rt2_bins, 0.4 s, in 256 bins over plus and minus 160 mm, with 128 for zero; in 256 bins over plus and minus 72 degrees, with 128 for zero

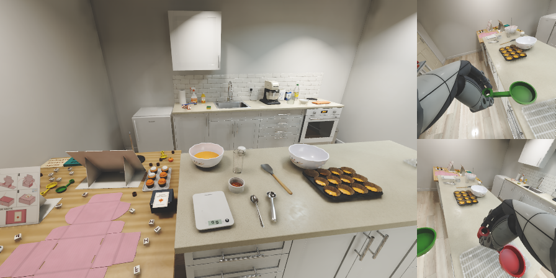R 721 -111 469, 27 28 -92, 85 -52 9, 19, tips 16 33 134, 26 68 135, 7 67 135, -11 47 60. L 721 112 468, 13 -37 -92, -94 -35 0, 18, tips 16 -33 133, 26 -67 135, 7 -69 135, -11 -46 60. Base. Camera 2096 803 779, 13 -90 -41, -99 -14 -1

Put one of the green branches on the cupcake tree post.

0 128 127 128 128 128 128 246 128 128 128 128 128 128 128 128 128 128 128 128 128 127 128 128 128 128 247 128 128 128 128 128 128 128 128 128 128 128 128 116 73 133
